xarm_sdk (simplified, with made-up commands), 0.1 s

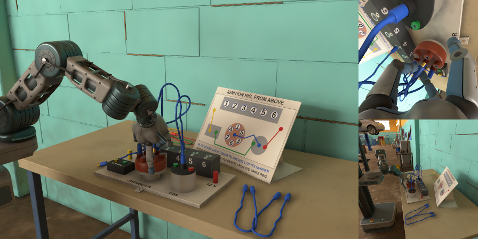R 562 -261 135, 55 43 -72, -61 79 0, 9, tips 0 -13 156, 98 0 155, 0 15 156, -98 0 155. Base. Camera -203 -1076 529, 71 65 -27, 67 -74 -2
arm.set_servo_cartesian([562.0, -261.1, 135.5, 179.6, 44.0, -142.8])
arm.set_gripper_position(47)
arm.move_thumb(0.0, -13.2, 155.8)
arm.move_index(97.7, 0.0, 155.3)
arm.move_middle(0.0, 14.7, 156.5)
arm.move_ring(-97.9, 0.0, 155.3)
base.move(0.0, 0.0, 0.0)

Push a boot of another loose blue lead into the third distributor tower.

arm.set_servo_cartesian([562.5, -261.6, 130.4, 177.6, 43.7, -143.8])
arm.set_gripper_position(0)
arm.move_thumb(0.0, 4.1, 145.6)
arm.move_middle(0.0, -12.9, 138.4)
arm.move_ring(-97.6, 0.0, 155.4)
